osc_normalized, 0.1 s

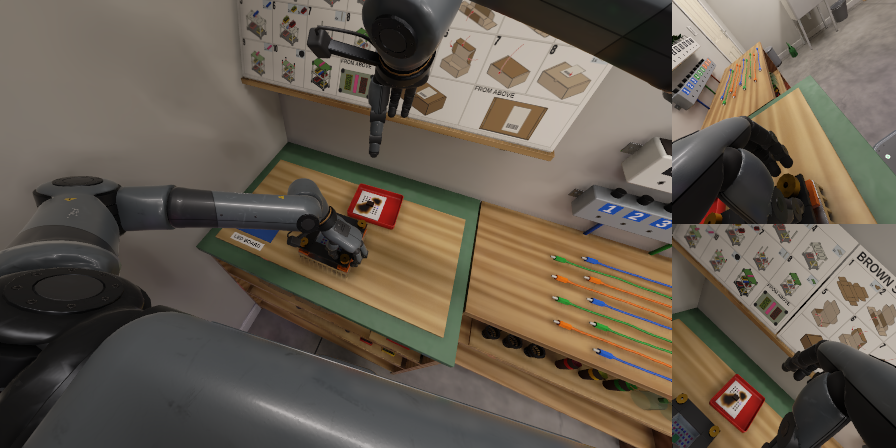R 503 48 454, 0 0 -100, 100 0 0, 96, tips 17 -13 122, 29 106 123, 6 107 125, -18 107 121. L 409 79 108, -2 1 -100, 0 100 1, 35, tips 16 -21 123, 26 -72 125, 6 -72 124, -13 -40 67. Base. Head 16 56. Camera 118 20 712, 54 15 -83, 28 -96 0

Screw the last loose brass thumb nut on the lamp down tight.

[0.000, 0.000, 0.000, 0.000, 0.000, 0.000, -1.00, 0.000, 0.000, 0.000, 0.000, 0.000, 0.000, 0.000, 0.000, 0.000, 0.000, 0.000, 0.000, 0.004, 0.002, 0.001, 0.007, -0.007, 0.265, 0.27, 0.000, 0.000, 0.000, 0.000, 0.000, 0.000, 0.000, 0.000, 0.000, 0.000, 0.000, 0.000, 0.000, 0.000, 0.000, 0.000, 0.000]
